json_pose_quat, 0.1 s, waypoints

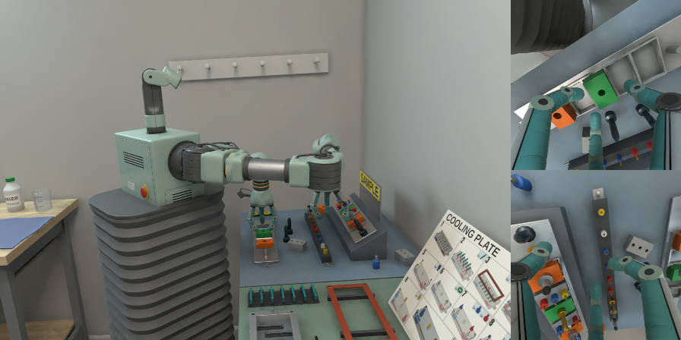R 458 -359 985, 0 0 -100, -20 98 0, 71, tips 0 -75 147, 24 14 147, -24 14 146. L 344 -143 916, 3 4 -100, 63 78 5, 56, tips 0 52 147, 24 -14 147, -24 -14 146. Base. Camera -593 -1238 1502, 62 74 -25, 76 -65 -6
{"right": {"position": [0.458, -0.359, 0.985], "rotation": [0.000, 0.102, -0.995, -0.001], "gripper": 0.071, "thumb": [0.000, -0.075, 0.147], "index": [0.024, 0.014, 0.147], "middle": [-0.024, 0.014, 0.146]}, "left": {"position": [0.344, -0.143, 0.916], "rotation": [0.007, 0.332, 0.943, 0.023], "gripper": 0.056, "thumb": [0.000, 0.052, 0.147], "index": [0.024, -0.014, 0.147], "middle": [-0.024, -0.014, 0.146]}, "base": [0.000, 0.000, 0.000]}

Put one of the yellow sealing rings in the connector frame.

{"right": {"rotation": [-0.001, 0.104, -0.995, 0.001], "index": [0.025, 0.014, 0.146], "middle": [-0.025, 0.014, 0.146]}, "left": {"position": [0.421, -0.029, 0.922], "rotation": [0.007, 0.331, 0.944, 0.020], "gripper": 0.057, "thumb": [0.000, 0.053, 0.147], "index": [0.024, -0.014, 0.146]}}
